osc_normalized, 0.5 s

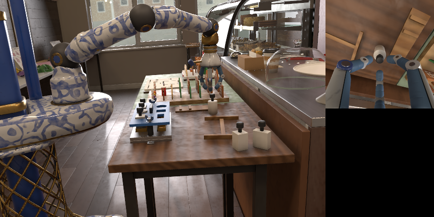R 629 -145 125, -1 1 -100, 64 77 0, 36, tips 0 -26 147, 23 13 147, -23 13 146. Base. Camera -132 -1203 411, 42 86 -27, 89 -46 -7

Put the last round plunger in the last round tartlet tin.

[0.023, -0.008, -0.048, 0.000, 0.000, 0.000, 0.48, 0.000, 0.000, 0.000, 0.000, 0.000, 0.000, 0.000, 0.000, 0.000, 0.000, 0.000, 0.000]
